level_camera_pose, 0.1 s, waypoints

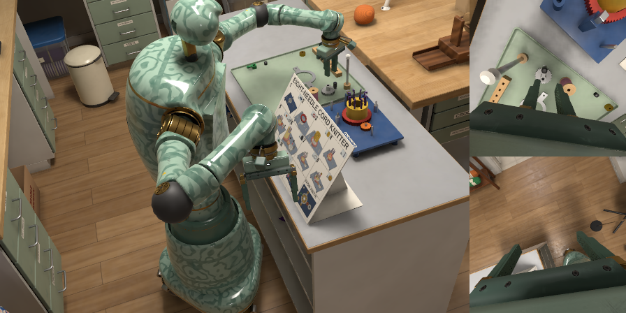R -24 957 860, 5 91 -41, -99 -1 -14, 110. L 235 1119 1650, 0 100 0, -74 0 -67, 30. Base. Camera 1241, -8 68 73, 99 12 0
R494739465505591459401499486110 L559780662500600500426500433030 B500500500

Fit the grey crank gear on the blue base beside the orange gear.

R494739465504591459401499486110 L557784666500600500427500432030
